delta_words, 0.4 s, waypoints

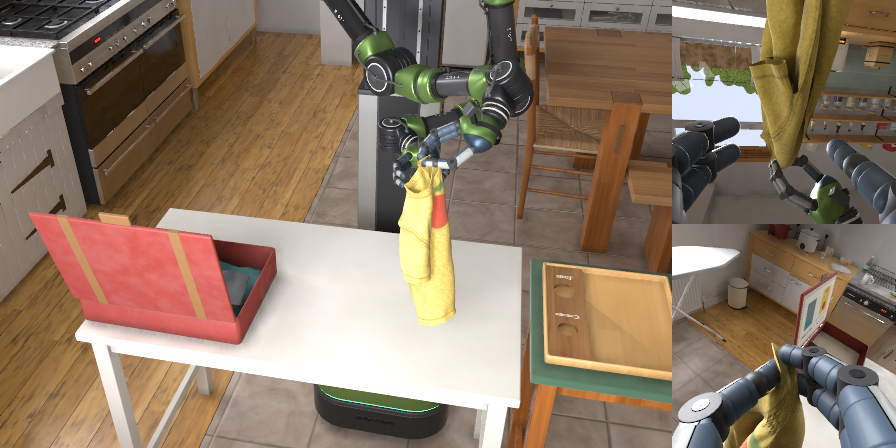R 172 701 1268, -89 41 -20, -36 -34 87, 0, tips 0 -7 145, 12 5 147, -12 7 147. L 183 844 1432, -8 -1 -100, 100 0 -8, 68, tips 0 43 145, 12 -42 146, -12 -42 146. Base. Camera 1232, -1 56 83, 100 1 0

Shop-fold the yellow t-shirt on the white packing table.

R right 0t500529481i500475486m500475486 L left 11 up 47 near 75 tipnear 1 ccw 13 close 2t500499500i500501500m500501500 B500500500
